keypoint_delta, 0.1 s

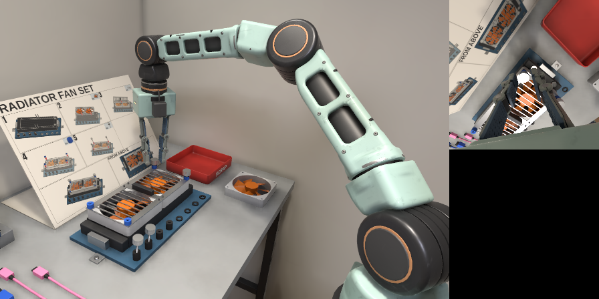R -156 400 794, 0 100 1, 88 0 47, 29. Base. Camera 505, 4 42 91, 100 -9 0

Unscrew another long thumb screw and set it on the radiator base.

R500500500494500523506500477
